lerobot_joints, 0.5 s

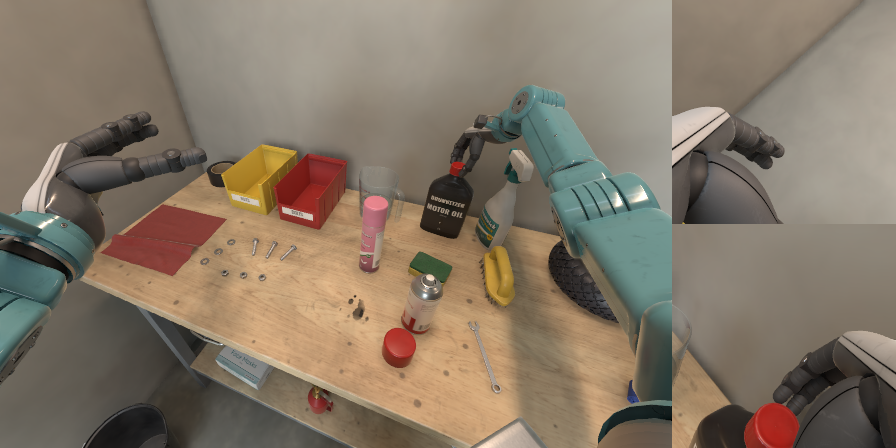R joints 66 47 -16 38 49 -67 1, 596 -588 226, 10 22 -97, 91 -42 0, 48, tips 15 15 124, 21 78 125, 4 78 126. L joints 44 24 -40 139 2 -67 132, 458 22 465, 44 -90 7, -90 -44 -3, 96, tips 15 12 123, 21 -106 124, 4 -106 125. Torso joints 436. Camera 109 -33 602, 70 -30 -66, -39 -92 0
{"right_j1.pos": 66.3, "right_j2.pos": 46.9, "right_j3.pos": -16.1, "right_j4.pos": 38.3, "right_j5.pos": 49.2, "right_j6.pos": -67.2, "right_j7.pos": 0.7, "right_grip.pos": 50, "right_thumb_x.pos": 15.2, "right_thumb_y.pos": 15.1, "right_thumb_z.pos": 123.9, "right_index_x.pos": 20.7, "right_index_y.pos": 77.9, "right_index_z.pos": 125.3, "right_middle_x.pos": 4.2, "right_middle_y.pos": 77.6, "right_middle_z.pos": 125.5, "left_j1.pos": 44.1, "left_j2.pos": 23.9, "left_j3.pos": -39.6, "left_j4.pos": 138.6, "left_j5.pos": 1.7, "left_j6.pos": -66.5, "left_j7.pos": 131.8, "left_grip.pos": 100, "left_thumb_x.pos": 15.1, "left_thumb_y.pos": 11.9, "left_thumb_z.pos": 123.1, "left_index_x.pos": 21.2, "left_index_y.pos": -105.6, "left_index_z.pos": 124.3, "left_middle_x.pos": 4.1, "left_middle_y.pos": -106.1, "left_middle_z.pos": 125.3, "t1.pos": 436.4}

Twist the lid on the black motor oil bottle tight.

{"right_j1.pos": 66.7, "right_j2.pos": 46.7, "right_j3.pos": -16.2, "right_j4.pos": 37.8, "right_j5.pos": 49.1, "right_j6.pos": -67.3, "right_j7.pos": 0.3, "right_grip.pos": 39, "right_thumb_x.pos": 15.2, "right_thumb_y.pos": 20.4, "right_thumb_z.pos": 124.5, "right_index_x.pos": 20.7, "right_index_y.pos": 72.9, "right_index_z.pos": 125.3, "right_middle_x.pos": 4.2, "right_middle_y.pos": 72.3, "right_middle_z.pos": 125.5, "left_j1.pos": 44.1, "left_j2.pos": 23.9, "left_j3.pos": -39.6, "left_j4.pos": 138.6, "left_j5.pos": 1.7, "left_j6.pos": -66.5, "left_j7.pos": 131.8, "left_grip.pos": 100, "left_thumb_x.pos": 15.1, "left_thumb_y.pos": 11.9, "left_thumb_z.pos": 123.1, "left_index_x.pos": 21.2, "left_index_y.pos": -105.6, "left_index_z.pos": 124.3, "left_middle_x.pos": 4.1, "left_middle_y.pos": -106.1, "left_middle_z.pos": 125.3, "t1.pos": 436.4}
